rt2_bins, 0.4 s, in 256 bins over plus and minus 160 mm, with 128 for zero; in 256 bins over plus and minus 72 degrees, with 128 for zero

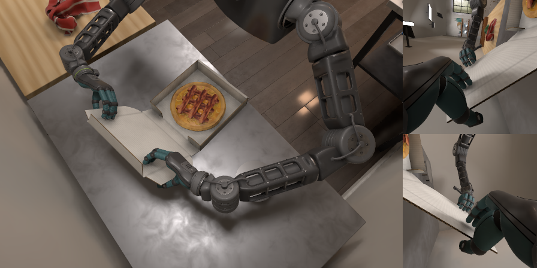R 605 -48 986, 53 73 -43, -53 68 51, 38, tips 15 20 124, 21 73 125, 4 73 125, -12 74 122. L 599 207 993, 66 -48 -57, 33 88 -35, 61, tips 15 -8 124, 21 -84 125, 4 -84 125, -12 -85 121. Base. Camera 649 450 1782, -26 -29 -92, -74 67 0

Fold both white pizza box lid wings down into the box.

0 135 134 136 109 128 117 114 128 122 128 128 133 128 128 133 128 128 133 128 127 128 128 132 128 133 109 128 124 128 128 131 128 128 130 128 128 133 128 128 128 128
